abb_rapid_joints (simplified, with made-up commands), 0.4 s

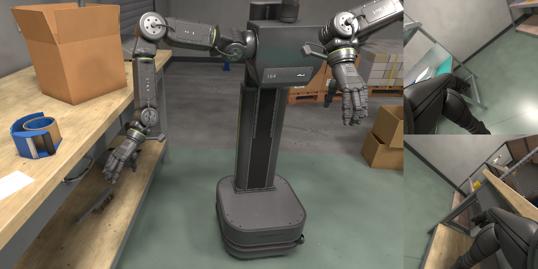R joints -25 110 -37 102 -12 -33 143, 374 -617 759, 13 -21 -97, 81 -54 23, 81, tips 13 -10 103, 18 89 104, 3 90 105, -10 90 102, -25 89 85. L joints 125 10 -112 95 85 -68 86, 531 -44 1024, 0 0 -100, -100 0 0, 81, tips 13 10 103, 18 -89 104, 3 -90 105, -11 -90 102, -24 -88 86. Torso joints 638. Camera 1094 -442 1304, -86 10 -49, 11 99 0
T_ROB_R: MoveAbsJ [-25.1,110.2,-37.3,101.8,-11.9,-33.4,143.0], v10, fine, tool0;
T_ROB_R: g_MoveTo 80.6;
T_ROB_R: Set_thumb [12.6,-10.4,103.3];
T_ROB_R: Set_index [17.7,89.0,104.3];
T_ROB_R: Set_middle [3.3,89.6,105.3];
T_ROB_R: Set_ring [-10.4,90.0,102.1];
T_ROB_R: Set_little [-24.7,88.8,85.2];
T_ROB_L: MoveAbsJ [124.7,10.1,-112.0,95.2,85.4,-67.9,86.5], v10, fine, tool0;
T_ROB_L: g_MoveTo 80.6;
T_ROB_L: Set_thumb [12.6,10.3,103.3];
T_ROB_L: Set_index [17.7,-89.1,104.2];
T_ROB_L: Set_middle [3.3,-89.6,105.2];
T_ROB_L: Set_ring [-10.5,-90.1,102.1];
T_ROB_L: Set_little [-23.6,-87.9,85.7];
Set_torso [637.6];

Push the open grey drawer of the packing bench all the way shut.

T_ROB_R: MoveAbsJ [-29.0,111.4,-31.1,109.5,-5.3,-40.8,137.9], v150, fine, tool0;
T_ROB_R: Set_thumb [12.5,-10.3,103.3];
T_ROB_R: Set_index [17.8,89.0,104.3];
T_ROB_R: Set_ring [-10.6,89.9,102.2];
T_ROB_R: Set_little [-24.2,89.3,85.0];
T_ROB_L: MoveAbsJ [124.8,10.1,-111.9,95.2,85.5,-68.0,86.4], v10, fine, tool0;
